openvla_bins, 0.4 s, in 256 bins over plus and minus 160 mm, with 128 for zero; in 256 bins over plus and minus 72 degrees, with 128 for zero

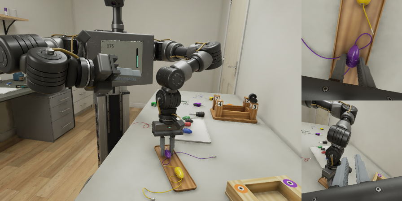R -46 -66 503, 78 -3 62, 58 -31 -75, 15. L 63 199 715, -1 99 16, -98 2 -20, 23. Base. Camera 406, 3 -96 -28

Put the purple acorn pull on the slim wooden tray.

128 128 128 128 128 128 35 128 128 127 128 128 128 89 128 128 128
